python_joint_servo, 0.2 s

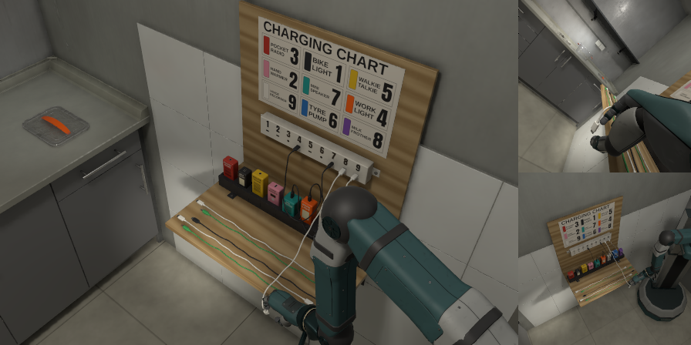R joints 70 69 119 -70 -4, 243 -471 857, 10 -41 -91, 36 -83 42, 14, tips 15 26 124, 15 67 126, 7 44 74. Torso joints 784. Base. Camera 510 200 1989, -24 -70 -67, -94 33 0
arm.servo_j([1.225, 1.202, 2.084, -1.225, -0.071])
arm.gripper.move(0.014)
arm.move_thumb(0.015, 0.026, 0.124)
arm.move_index(0.015, 0.067, 0.126)
arm.move_middle(0.007, 0.044, 0.074)
torso.move(0.784)
base.move(0.000, 0.000, 0.000)

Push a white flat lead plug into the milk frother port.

arm.servo_j([1.217, 1.181, 2.081, -1.181, -0.188])
arm.gripper.move(0.015)
arm.move_index(0.015, 0.067, 0.125)
arm.move_middle(0.006, 0.044, 0.074)
